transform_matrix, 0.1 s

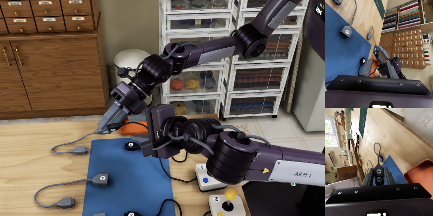R 682 30 62, 70 48 -53, -35 -42 -84, 29. L 600 109 123, 62 -65 -44, 10 -49 87, 38. Camera 582 693 648, -6 -78 -62, -100 8 0
right matrix: 0.622 -0.353 0.699 0.682 -0.773 -0.421 0.475 0.030 0.126 -0.835 -0.535 0.062; gripper: 0.029
left matrix: 0.776 0.100 0.622 0.600 0.583 -0.491 -0.648 0.109 0.240 0.866 -0.439 0.123; gripper: 0.038

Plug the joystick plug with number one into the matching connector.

right matrix: 0.647 -0.299 0.702 0.683 -0.720 -0.544 0.432 0.030 0.253 -0.784 -0.567 0.063; gripper: 0.000
left matrix: 0.794 0.001 0.607 0.589 0.499 -0.573 -0.651 0.116 0.347 0.820 -0.456 0.136
